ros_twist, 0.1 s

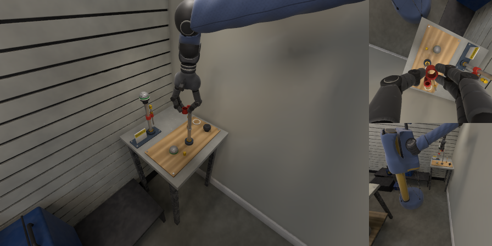R 702 125 1068, 1 6 -100, 18 98 6, 20, tips 0 -22 176, 15 20 178, -15 22 178. Base. Head 11 40. Camera 139 15 1464, 75 15 -65, 20 -98 0

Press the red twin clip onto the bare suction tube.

twist: {linear: {x: 0.126, y: -0.038, z: 0.061}, angular: {x: -0.03, y: 0.01, z: -0.03}}
gripper: {position: 0.005}
thumb: {thumb_x: 0.000, thumb_y: 0.000, thumb_z: 0.000}
index: {index_x: 0.000, index_y: -0.010, index_z: 0.000}
middle: {middle_x: 0.000, middle_y: 0.000, middle_z: 0.000}
cmd_vel: {linear: {x: 0.000, y: 0.000}, angular: {z: 0.00}}
head: {pan: 0.00, tilt: 0.00}
